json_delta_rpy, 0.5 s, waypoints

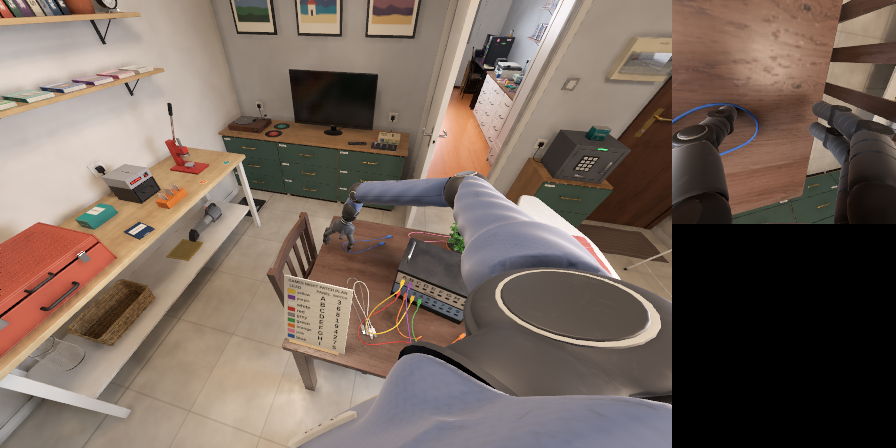R 831 -504 794, 21 18 -96, 70 66 28, 101, tips 0 -77 180, 15 47 178, -15 46 178. Base. Camera 126 -53 1733, 61 -39 -69, -54 -84 0

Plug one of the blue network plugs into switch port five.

{"arm": {"position": {"x": -32.2, "y": 51.3, "z": -5.7}, "rotation": {"roll": 1.5, "pitch": -0.8, "yaw": -0.3}, "grip": 0.80, "thumb": {"thumb_x": 0.0, "thumb_y": -18.5, "thumb_z": -9.3}, "index": {"index_x": 0.0, "index_y": -0.7, "index_z": -0.6}, "middle": {"middle_x": 0.0, "middle_y": -0.3, "middle_z": -0.3}}}
